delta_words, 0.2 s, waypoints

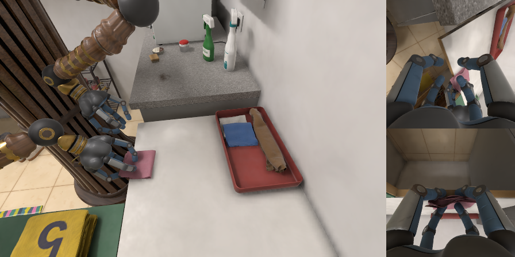R -273 591 360, 61 79 6, 48 -43 76, 36, tips 0 -29 177, 28 0 177, 0 27 176, -27 0 176. L -335 536 536, 65 75 -17, 69 -47 55, 54, tips 0 37 179, 37 0 178, 0 -37 179, -37 0 178. Base. Camera 1419, -4 74 68, 100 5 0

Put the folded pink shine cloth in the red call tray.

R left 1 up 2 tipnear 1 tipleft 8 open 15t500493501i508500502m500509502r491500502 L right 0 open 1t500500499i500500500m500500499r500500500
